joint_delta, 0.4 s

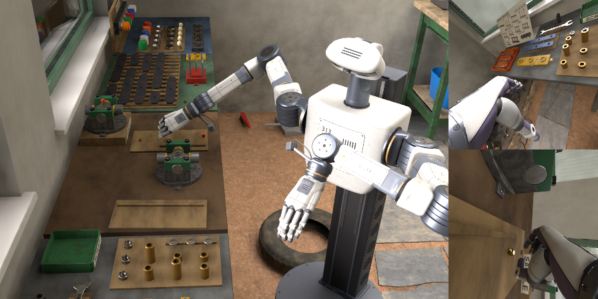R joints 76 136 -111 103 38 1 0, 186 -763 40, 13 -69 -71, 99 11 8, 13, tips 17 27 107, 17 67 108, 6 44 74, -10 40 66, -22 39 60. L joints 101 35 -80 123 69 -97 85, 476 73 214, 0 0 -100, -100 0 0, 96, tips 15 12 123, 21 -106 124, 4 -106 125, -13 -107 122, -28 -104 102. Torso joints 600. Base. Camera 1386 609 1085, -64 -56 -52, -66 75 1

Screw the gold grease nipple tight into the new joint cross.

R500495496495500505500501t500500500i500500500m500500500r500500500l500500500 B500500500
